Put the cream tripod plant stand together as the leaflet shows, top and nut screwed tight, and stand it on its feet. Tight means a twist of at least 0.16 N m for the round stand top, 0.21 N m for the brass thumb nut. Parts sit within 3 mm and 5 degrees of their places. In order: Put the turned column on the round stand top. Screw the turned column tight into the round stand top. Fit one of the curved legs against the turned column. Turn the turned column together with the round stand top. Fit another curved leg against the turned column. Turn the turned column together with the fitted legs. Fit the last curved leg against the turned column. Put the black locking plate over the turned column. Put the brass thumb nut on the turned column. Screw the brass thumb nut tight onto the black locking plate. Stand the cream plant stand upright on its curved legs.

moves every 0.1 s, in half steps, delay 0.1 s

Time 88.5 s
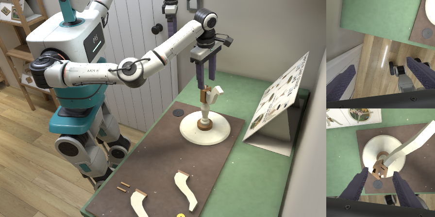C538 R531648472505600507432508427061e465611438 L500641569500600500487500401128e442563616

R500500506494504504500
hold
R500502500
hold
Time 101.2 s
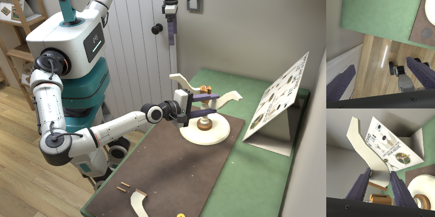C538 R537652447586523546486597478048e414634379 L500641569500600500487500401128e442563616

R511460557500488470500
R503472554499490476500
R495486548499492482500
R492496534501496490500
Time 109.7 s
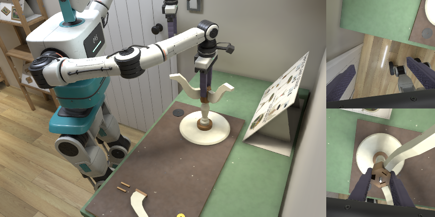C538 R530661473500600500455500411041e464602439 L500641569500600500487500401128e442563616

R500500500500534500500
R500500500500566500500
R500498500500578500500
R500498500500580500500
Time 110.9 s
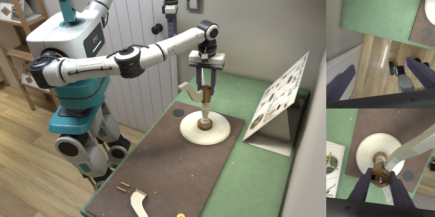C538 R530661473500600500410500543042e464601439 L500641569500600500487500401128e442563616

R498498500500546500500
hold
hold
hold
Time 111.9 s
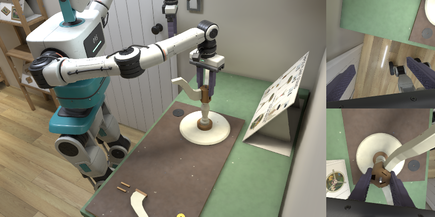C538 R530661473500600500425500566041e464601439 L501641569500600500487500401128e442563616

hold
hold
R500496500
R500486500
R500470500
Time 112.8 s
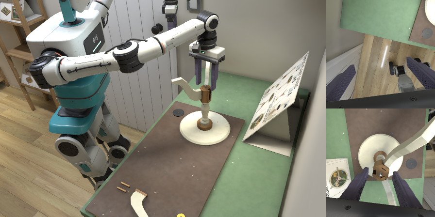C538 R530651473500600500425500566059e464597440 L500641570500600500487500401128e442563616

R486498423500498496500
R481512411500498496512
R475522409500498498500e467506408
R469526410498496498500
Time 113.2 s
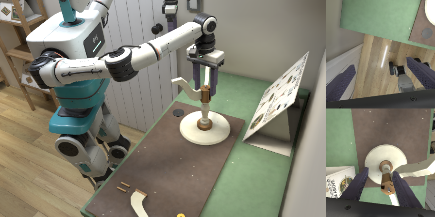C538 R528649459503600500425502566059e460596423 L500641569500600500487500401128e442563616

R465526414498496498500
R458530418500496500500
R454534421500494500500
R450536425500494500500
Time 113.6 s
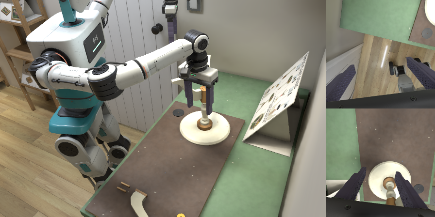C538 R520656437505600500423504563071e450599404 L500641569500600500487500401128e442563616

R446538429500494500500
R444542433498492500500
R439542435498492500500
R435544438500492500500
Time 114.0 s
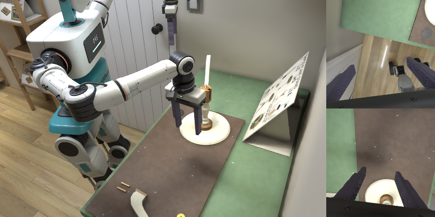C538 R508665421506600499419506559071e437604388 L500641569500600500487500401128e442563616

R433544440500490502500
R433544442500490502500
R431546446500490502500
R429548448500488504500
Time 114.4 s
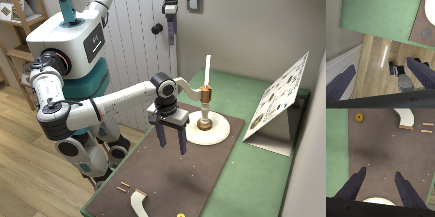C538 R493674407506600499415506553071e420609378 L500641569500600500487500401128e442563616

R429546448500488504500
R429544448500486504500
R429544446500484504500
R431542446500484506500
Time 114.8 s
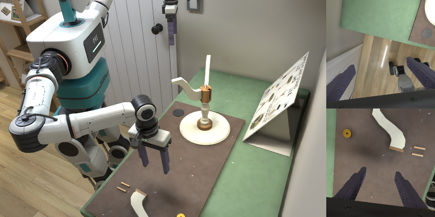C538 R479684397505600500411504545071e403612372 L500641569500600500487500401128e442563616

R435538446500484506500
R448528455500486504500
R464518470500490504500
R481510483500494502500
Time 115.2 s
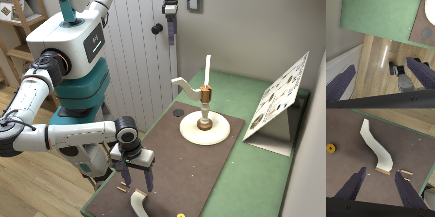C538 R463693384501600500406501533071e390613371 L500641569500600500487500401128e442563616

hold
hold
hold
R500510500
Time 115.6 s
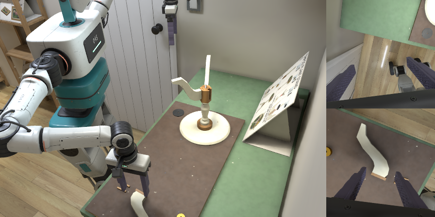C538 R461694382500600500405500530071e387613371 L500641569500600500487500401128e442563616

R498524500
R498540500500502502500
R500550500
R500550500
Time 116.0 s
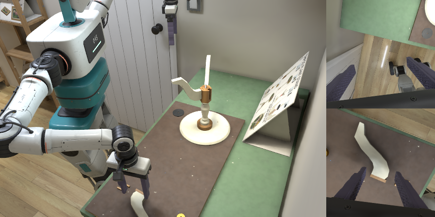C538 R460699382500600500405500531071e389613371 L500641569500600500487500401128e442563616

R500544502500500500460
R500528500500500500460
R500514500500500500460
hold
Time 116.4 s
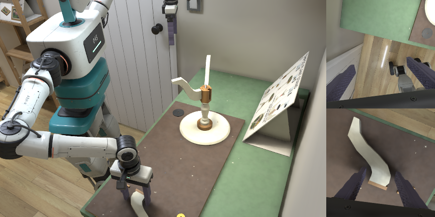C538 R460709382499600500405499531071e392615371 L500641569500600500487500401128e442563616

hold
R500500500500500500460
R500500500500500500490
R500500500500500500490
R500500500500500500490
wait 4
R500490500
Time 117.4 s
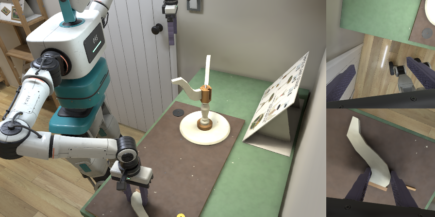C538 R460709382499600500405499531048e392615371 L500641569500600500487500401128e442563616

R502478502500498498500
R511466511500496494500
R527458521501496490500
R548462539501492482500
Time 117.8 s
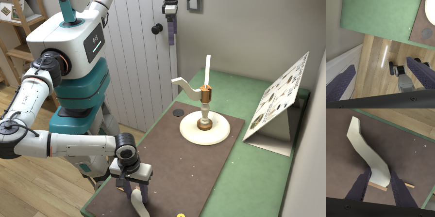C538 R461705383501600500404501530048e390614371 L500641569500600500487500401128e442563616

R565468554501486474500
R571474560500484470500e516496499
R573476560500484470500e520496501
R571478560502482468500e516498501
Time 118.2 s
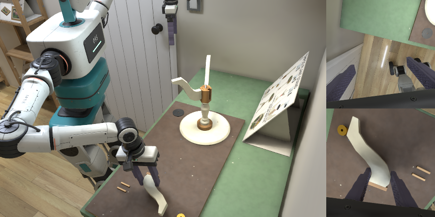C538 R474698394519598501404518521048e392614371 L500641569500600500487500401128e442563616

R567478556502482468500
R565476554502482468500
R561478551502480470500
R557478549502480470500
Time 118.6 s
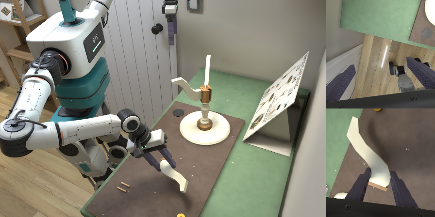C538 R490693407541591506409541508048e396614371 L500641569500600500487500401128e442563616

R555478549502482470500
R554476547502482470500
R552476545502480470500
R550474545502478470500
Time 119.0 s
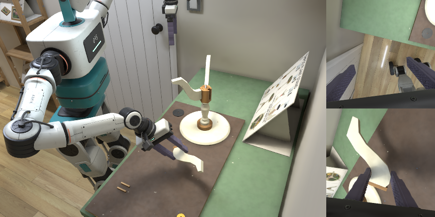C538 R502688418559579514420560496048e399615372 L500641569500600500487500401128e442563616

R546472543502480470500
R544470542502480470500
R544470542502480472500
R542468540502480472500e522504505
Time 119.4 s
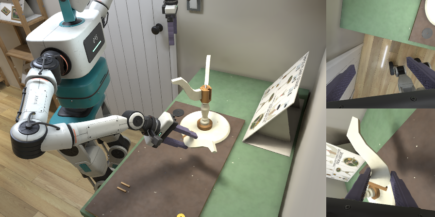C538 R513682428572564526438577485048e403617373 L500641569500600500487500401128e442563616

R540466542502478472500
R540462542504478472500
R538460542504480472500
R538458540504480472500
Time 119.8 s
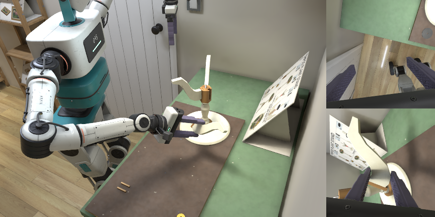C538 R522674437579547540459588478048e408619374 L500641569500600500487500401128e442563616

R538454542504478472500
R538450544504478472500
R536446544503478474500
R536442546505478474500
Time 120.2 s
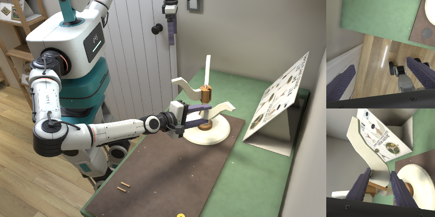C538 R531664447579529554483595475048e415620376 L500641569500600500487500401128e442563616

R537440548505478474500
R537436548505478474500
R531438548505480474500
R520452545505484480500
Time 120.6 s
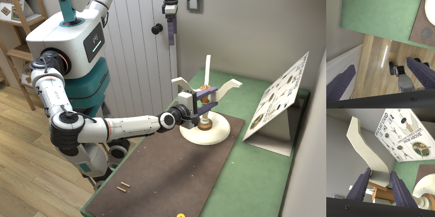C538 R539650458572511569506597478048e426618381 L500641569500600500487500401128e442563616

R506472538505490486500
R497490526502494492500
R491502516
R494502508500500498500
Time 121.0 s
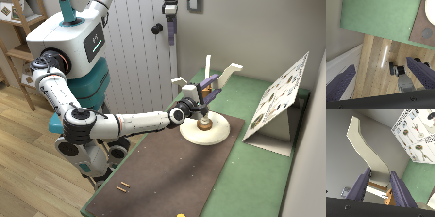C538 R541644466566501575519596482048e432619385 L500641569500600500487500401128e442563616

hold
hold
hold
R500504498500500502500
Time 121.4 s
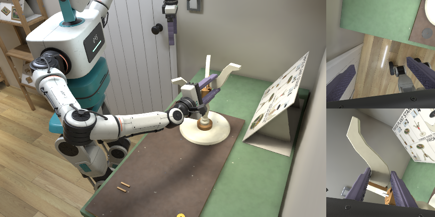C538 R540644467566500575520596482048e432620385 L500641569500600500487500401128e442563616

R500510498
R500516500500502502500
R500520500
R500514500
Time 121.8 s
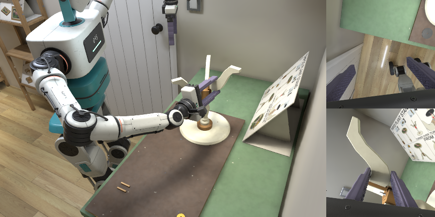C538 R540647467567501575518597482048e432621385 L500641569500600500487500401128e442563616

R500508500
hold
hold
hold
R500508500
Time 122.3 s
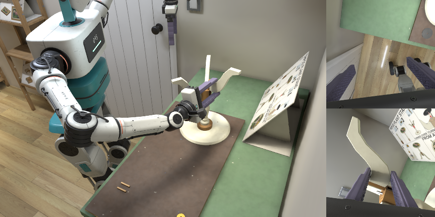C538 R540648467567501575518597482048e432622385 L500641569500600500487500401128e442563616

R500518500
R500532500
R500540500
R500538500
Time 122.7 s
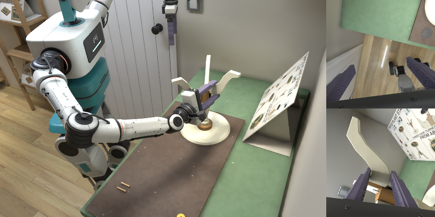C538 R540652467567502575518597482048e432624386 L500641569500600500487500401128e442563616

R500534500
R500522500
R500510500
hold
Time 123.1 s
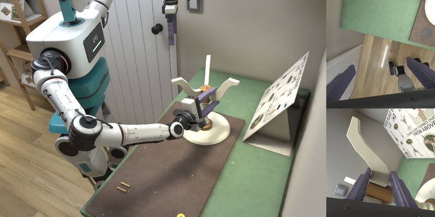C538 R540659467566501575518597482048e433629388 L500641569500600500487500401128e442563616

hold
R500502500
hold
R500502500500500500516
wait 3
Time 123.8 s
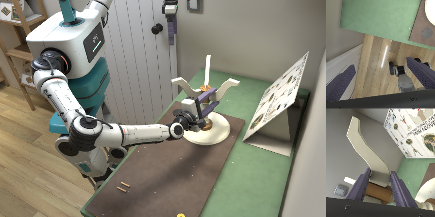C538 R540660467567501575518597482049e433629388 L500641569500600500487500401128e442563616

hold
hold
R496498496
R491498487
R477496477500500502500
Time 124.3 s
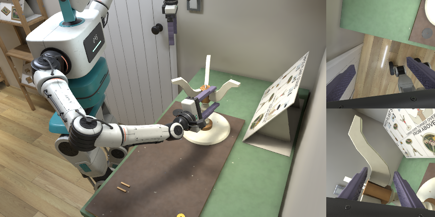C538 R540660467567501575518597482064e433629388 L500641569500600500487500401128e442563616

R464492468500502504500
R452482465496506508500
R443464473493510516500
R441452485491514522520
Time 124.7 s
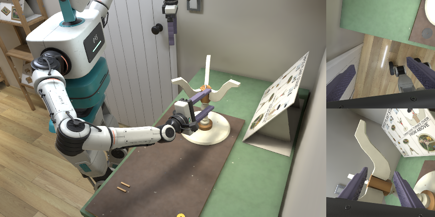C538 R532658460568505573514597480064e424625381 L501641569500600500487500401128e442563616

R442450495489516525500
R450454501490518528500
R456460508490518530500
R461468512490518530500
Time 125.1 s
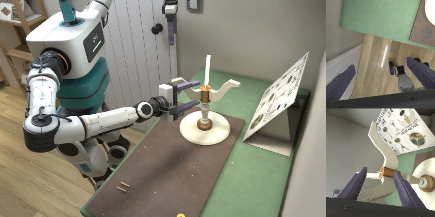C538 R520647458575523562493596473078e410612374 L500641569500600500487500401128e442563616

R467476516490518530500e500448504
R471486522490516530500e517460511
R475492525490516530500
R479498527490518530500
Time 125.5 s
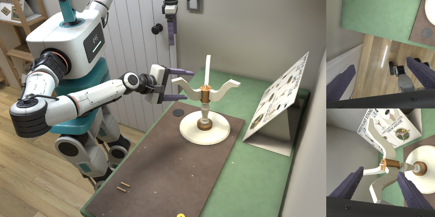C538 R512641462575545549467589469084e410600375 L500641569500600500487500401128e442563616

R482504531490518530500
R486512535490516530500
R488520537490516532500
R490526540492518532500
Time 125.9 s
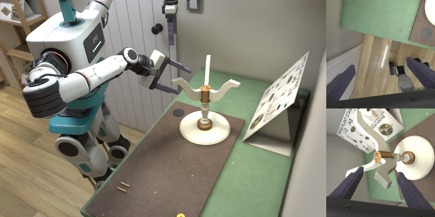C538 R507642468568564536444576468084e421590382 L500641569500600500487500401128e442563616

R492534542492518530500
R494542542492516530500e566466570
R496548544492514532500
R496554544492514530500
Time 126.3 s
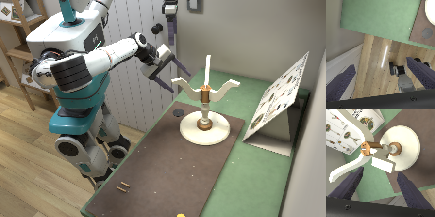C538 R505650477554581523423558473084e436581396 L500641569500600500487500401128e442563616

R496562546492516530500
R496568546492516530500
R495576548492514532500
R494582546492514532500
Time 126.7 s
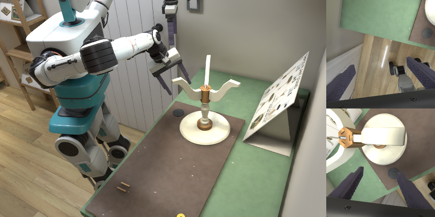C538 R504663488535593512409536480084e451582414 L500641569500600500487500401128e442563616

R494588544492514530500
R492588542494512528500
R492586540495510526500
R494572532495510520500
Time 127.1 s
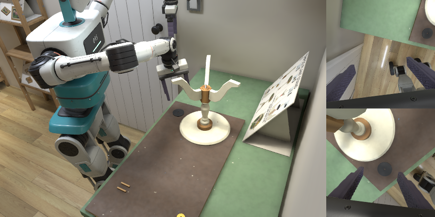C538 R503683498512599503401512489084e462594432 L500641569500600500487500401128e442563616

R495550522497506512500
R497526510500504506500
R500510504500502502500e501500512
Re500496504
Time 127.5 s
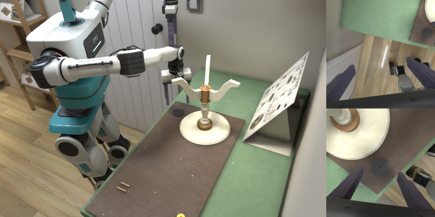C538 R501695503500600500400500495084e465603441 L500641569500600500487500401128e442563616

hold
hold
hold
R500510500
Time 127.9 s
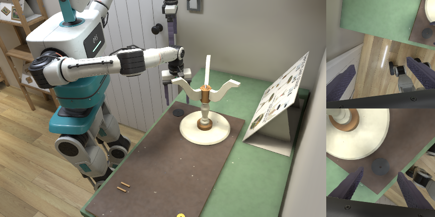C538 R501695503500600500400500495084e465603442 L500641569500600500487500401128e442563616

R500522500
R502540500
R502554500
R500554500500498500500
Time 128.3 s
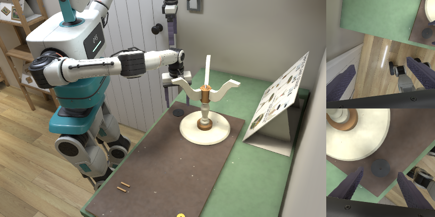C538 R502700503500600500400500495084e465606443 L500641569500600500487500401128e442563616

R500542500
R500528500
R500516500
hold
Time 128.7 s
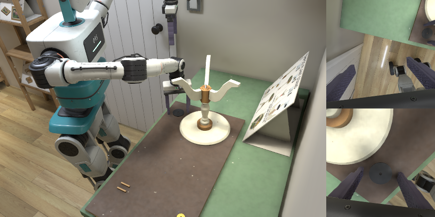C538 R501710503500600500400500494084e466612445 L500641569500600500487500401128e442563616

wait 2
R500502500500500500460
R500502500500500500460
R500502500500500500460
hold
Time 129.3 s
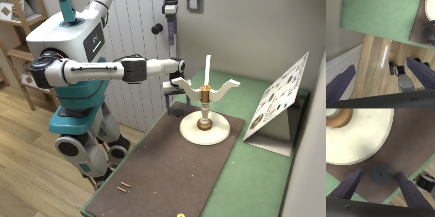C538 R502710503500600500400500494084e466612445 L500641569500600500487500401128e442563616

R498502500500500498460
R498502500500500500490
R498502500500500500490
R500502500500500500490
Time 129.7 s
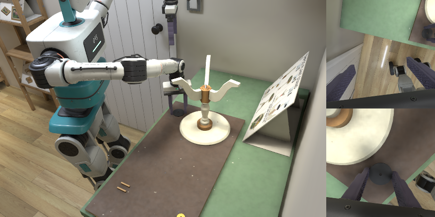C538 R502710503500600500400500494056e466612445 L500641569500600500487500401128e442563616

hold
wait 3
R500492500
R500480498
R500456496500496500500
